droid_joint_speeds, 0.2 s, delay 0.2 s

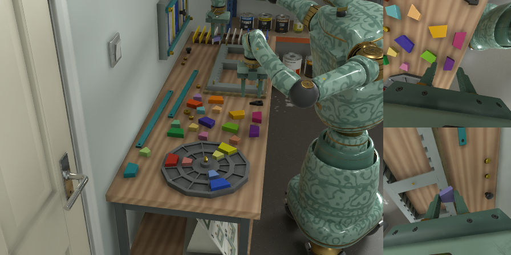R joints 131 77 -112 90 -124 116 -94, 490 -511 152, 0 -2 -100, 92 -38 1, 32. L joints 97 27 -70 105 139 -136 22, 491 99 150, -1 -1 -100, -96 27 1, 49. Torso joints 207. Base. Camera 969 1608 973, -14 -84 -53, -99 17 -1

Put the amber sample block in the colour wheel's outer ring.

[0.00, 0.00, 0.00, 0.00, 0.00, 0.00, 0.00, 0.83, -0.36, -0.35, 0.11, -0.25, -0.39, -0.10, -1.38, 0.56, -0.001, 0.000, 0.000, 0.00]
